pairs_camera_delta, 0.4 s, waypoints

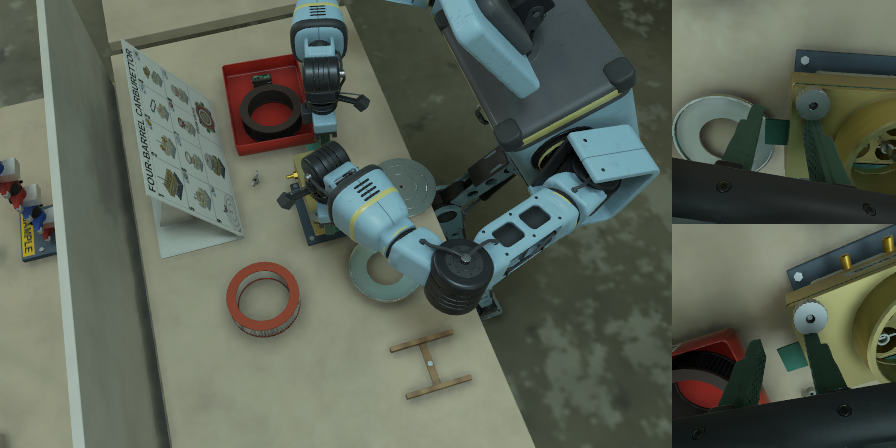R -28 -194 1366, 1 48 88, 13 87 -48, 36. L -15 -8 1264, 1 47 89, -13 -88 46, 37. Base. Camera 1236, -1 -48 -88

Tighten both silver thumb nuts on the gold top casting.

R: position x=+6 y=-11 z=+6 rotation rx=+0.2 ry=-8.4 rz=-16.1 grip=-1 | L: position x=-9 y=+17 z=-9 rotation rx=-0.3 ry=-8.8 rz=-16.2 grip=-1 | base forward=+0 left=+0 turn_left=+0.0
